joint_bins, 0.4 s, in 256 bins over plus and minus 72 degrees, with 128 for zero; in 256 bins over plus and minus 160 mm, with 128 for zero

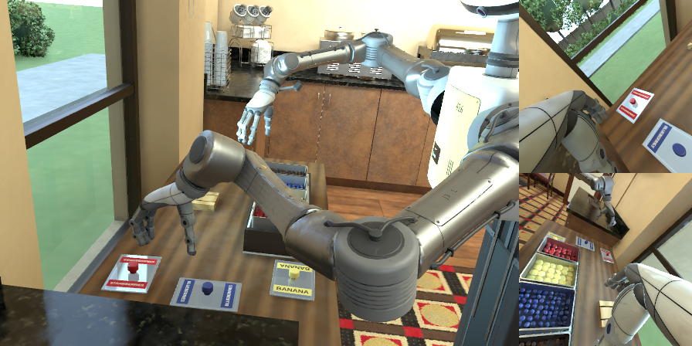R joints 64 91 -67 108 120 -49 -39, 580 -403 239, 0 0 -100, 50 87 0, 104, tips 8 -13 131, 24 111 135, 7 115 134, -11 115 130. L joints 53 55 -52 108 49 -68 46, 705 217 192, -1 0 -100, -96 28 1, 86, tips 9 7 133, 25 -96 136, 7 -95 135, -11 -94 131. Torso joints 722. Base. Camera 482 989 660, 6 -93 -37, -99 -9 7

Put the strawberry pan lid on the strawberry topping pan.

128 128 128 128 128 128 128 255 128 128 128 128 128 128 128 128 128 128 128 128 130 115 124 116 115 122 143 133 130 118 128 128 140 128 128 140 128 128 134 128 128 128 128 128
